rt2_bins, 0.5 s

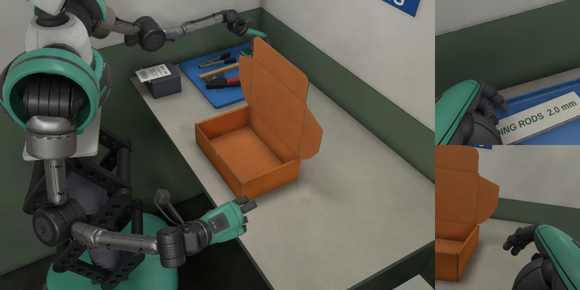R 389 -377 141, 29 61 -74, 90 9 42, 66, tips 15 6 124, 24 87 126, 6 88 125, -10 40 66, -22 39 60. L 661 446 36, 18 -37 -91, -90 -43 -1, 35, tips 15 -12 124, 15 -81 126, 6 -44 74, -10 -41 66, -21 -39 60. Base. Camera 268 -1012 957, 10 73 -68, 99 -15 -1

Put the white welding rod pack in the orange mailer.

0 128 128 128 128 128 128 78 128 128 128 128 128 128 128 128 128 128 128 128 128 128 128 128 128 120 128 128 128 161 128 128 128 128 128 128 128 128 128 128 128 128 128 128 128 128 128 128
